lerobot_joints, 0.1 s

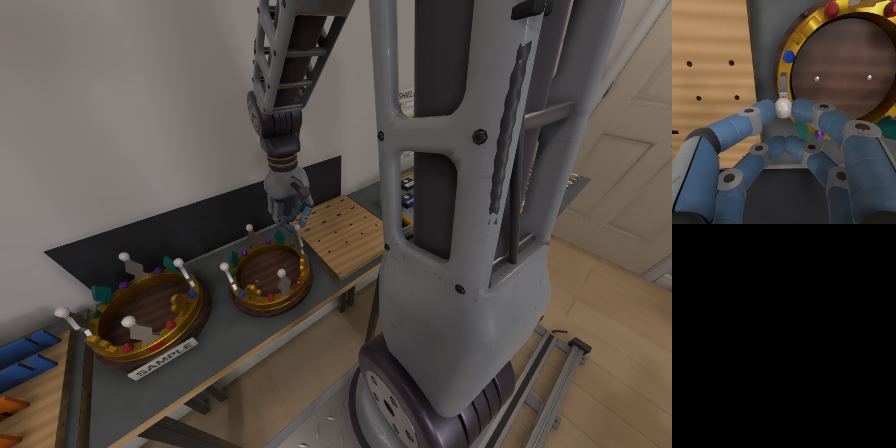R joints 5 9 124 0 48 -96, 710 -38 126, 0 0 -100, 0 100 0, 10, tips 18 -13 146, 18 13 147, -18 6 146, -18 -5 147. Torso joints 344. Camera 301 139 487, 60 -46 -65, -61 -79 0
{"j1.pos": 5.3, "j2.pos": 8.5, "j3.pos": 123.7, "j4.pos": 0.0, "j5.pos": 47.9, "j6.pos": -95.5, "grip.pos": 8, "thumb_x.pos": 18.5, "thumb_y.pos": -13.1, "thumb_z.pos": 146.2, "index_x.pos": 18.4, "index_y.pos": 13.4, "index_z.pos": 146.5, "middle_x.pos": -18.4, "middle_y.pos": 6.0, "middle_z.pos": 146.4, "ring_x.pos": -18.4, "ring_y.pos": -4.6, "ring_z.pos": 146.8, "t1.pos": 344.2}

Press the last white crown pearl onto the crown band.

{"j1.pos": 5.2, "j2.pos": 9.0, "j3.pos": 124.3, "j4.pos": 0.0, "j5.pos": 46.7, "j6.pos": -95.5, "grip.pos": 0, "thumb_x.pos": 18.5, "thumb_y.pos": -1.7, "thumb_z.pos": 141.5, "index_x.pos": 18.4, "index_y.pos": -2.7, "index_z.pos": 139.7, "middle_x.pos": -18.4, "middle_y.pos": -11.6, "middle_z.pos": 137.7, "ring_x.pos": -18.4, "ring_y.pos": 12.4, "ring_z.pos": 138.3, "t1.pos": 344.2}
